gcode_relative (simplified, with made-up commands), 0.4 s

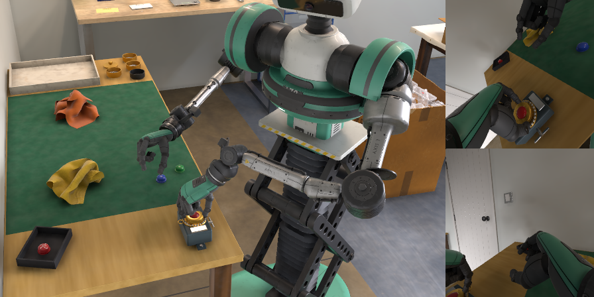R 384 -261 137, 59 57 -57, 80 -36 48, 21, tips 15 22 124, 15 73 126, 6 43 74, -10 40 66, -22 39 60. L 382 -97 63, -2 0 -100, -74 67 2, 25, tips 16 -20 124, 15 -77 125, 6 -43 68, -9 -40 60, -21 -40 54. Base. Camera 1186 706 983, -64 -56 -53, -67 74 2

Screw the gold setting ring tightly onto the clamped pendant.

T1 G91 G1 X0.0 Y0.0 Z0.0 A0.0 B0.0 C0.0 S21.0
T2 G91 G1 X1.4 Y0.5 Z0.2 A-0.6 B-0.7 C-39.6 S10.5
T2 M100 (middle) 0.0 -0.1 -3.0
T2 M100 (ring) -0.9 -0.9 -1.7
T2 M100 (little) -0.7 -0.6 -2.8
